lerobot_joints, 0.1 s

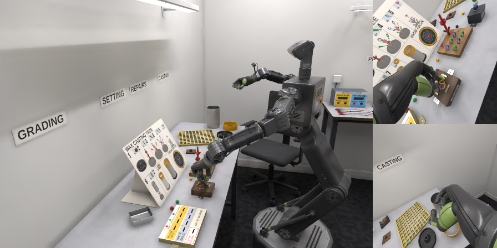R joints 79 56 -64 125 52 -60 114, 508 -96 320, 28 77 -57, 94 -35 -1, 8, tips 18 30 106, 18 64 107, 6 43 74, -10 40 66, -21 39 59. L joints 100 105 -120 52 139 -63 -82, 227 730 59, -1 0 -100, -97 23 0, 0, tips 18 -41 123, 24 -60 125, 5 -48 121, -10 -43 56, -22 -42 51. Torso joints 452. Base. Camera -376 1607 697, 59 -74 -32, -79 -61 -3
{"right_j1.pos": 78.9, "right_j2.pos": 55.9, "right_j3.pos": -63.8, "right_j4.pos": 125.1, "right_j5.pos": 52.1, "right_j6.pos": -60.2, "right_j7.pos": 114.1, "right_grip.pos": 8, "right_thumb_x.pos": 17.8, "right_thumb_y.pos": 30.3, "right_thumb_z.pos": 106.3, "right_index_x.pos": 17.9, "right_index_y.pos": 63.7, "right_index_z.pos": 107.5, "right_middle_x.pos": 5.9, "right_middle_y.pos": 43.1, "right_middle_z.pos": 73.7, "right_ring_x.pos": -9.8, "right_ring_y.pos": 40.4, "right_ring_z.pos": 66.1, "right_little_x.pos": -21.3, "right_little_y.pos": 39.4, "right_little_z.pos": 59.3, "left_j1.pos": 99.7, "left_j2.pos": 104.5, "left_j3.pos": -119.7, "left_j4.pos": 51.9, "left_j5.pos": 139.2, "left_j6.pos": -62.7, "left_j7.pos": -82.2, "left_grip.pos": 0, "left_thumb_x.pos": 17.6, "left_thumb_y.pos": -41.0, "left_thumb_z.pos": 123.2, "left_index_x.pos": 24.1, "left_index_y.pos": -60.0, "left_index_z.pos": 125.2, "left_middle_x.pos": 5.3, "left_middle_y.pos": -48.2, "left_middle_z.pos": 121.2, "left_ring_x.pos": -9.9, "left_ring_y.pos": -43.1, "left_ring_z.pos": 55.7, "left_little_x.pos": -21.9, "left_little_y.pos": -42.1, "left_little_z.pos": 50.8, "t1.pos": 451.6, "forward.pos": 0.0, "left.pos": 0.0, "turn_left.pos": 0.0}

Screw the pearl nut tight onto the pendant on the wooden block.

{"right_j1.pos": 78.9, "right_j2.pos": 55.8, "right_j3.pos": -63.8, "right_j4.pos": 125.1, "right_j5.pos": 52.1, "right_j6.pos": -60.2, "right_j7.pos": 114.1, "right_grip.pos": 8, "right_thumb_x.pos": 17.7, "right_thumb_y.pos": 30.3, "right_thumb_z.pos": 106.3, "right_index_x.pos": 17.8, "right_index_y.pos": 63.4, "right_index_z.pos": 107.4, "right_middle_x.pos": 5.8, "right_middle_y.pos": 43.3, "right_middle_z.pos": 74.0, "right_ring_x.pos": -9.8, "right_ring_y.pos": 40.5, "right_ring_z.pos": 66.2, "right_little_x.pos": -21.1, "right_little_y.pos": 39.3, "right_little_z.pos": 59.3, "left_j1.pos": 99.5, "left_j2.pos": 104.6, "left_j3.pos": -119.2, "left_j4.pos": 52.5, "left_j5.pos": 138.9, "left_j6.pos": -62.2, "left_j7.pos": -81.3, "left_grip.pos": 0, "left_thumb_x.pos": 16.6, "left_thumb_y.pos": -43.0, "left_thumb_z.pos": 122.2, "left_index_x.pos": 24.1, "left_index_y.pos": -58.0, "left_index_z.pos": 124.2, "left_middle_x.pos": 5.3, "left_middle_y.pos": -49.2, "left_middle_z.pos": 121.2, "left_ring_x.pos": -10.1, "left_ring_y.pos": -43.4, "left_ring_z.pos": 55.6, "left_little_x.pos": -21.5, "left_little_y.pos": -42.1, "left_little_z.pos": 50.7, "t1.pos": 451.5, "forward.pos": 0.0, "left.pos": 0.1, "turn_left.pos": 0.0}
